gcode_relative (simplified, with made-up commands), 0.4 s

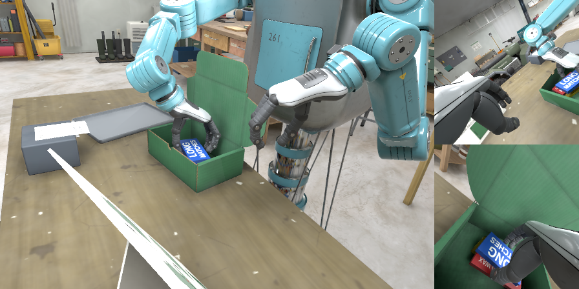R 429 -2 46, 0 0 -100, -95 32 0, 59, tips 15 10 124, 21 84 126, 4 84 125. L 444 243 178, 10 -22 -97, -93 33 -17, 34, tips 15 -23 124, 21 -71 126, 4 -72 125. Base. Camera 823 536 404, -59 -67 -46, -77 64 6

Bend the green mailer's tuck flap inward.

T1 G91 G1 X2.7 Y-0.4 Z33.3 A0.0 B0.0 C0.0 S59.7
T2 G91 G1 X0.0 Y0.0 Z0.0 A0.0 B0.0 C0.0 S33.5
